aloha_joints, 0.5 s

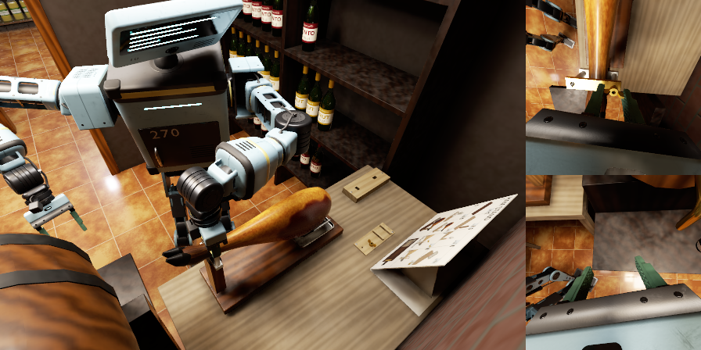R joints 18 108 -37 134 -106 22 8, 337 -368 175, 42 32 -85, 61 -79 1, 75. L joints 111 16 -88 73 -85 96 164, 545 77 315, 0 1 -100, 96 29 0, 32. Torso joints 489. Base. Camera 944 121 942, -70 14 -70, 19 98 1
[1.939, 0.284, -1.536, 1.273, -1.487, 1.672, 2.857, 0.29, 0.311, 1.881, -0.646, 2.345, -1.853, 0.390, 0.138, 0.68, 0.489, 0.000, 0.000, 0.000]

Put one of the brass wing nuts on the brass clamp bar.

[1.940, 0.284, -1.536, 1.267, -1.486, 1.676, 2.850, 0.00, 0.313, 1.884, -0.646, 2.346, -1.852, 0.389, 0.138, 0.68, 0.489, 0.000, 0.000, 0.000]
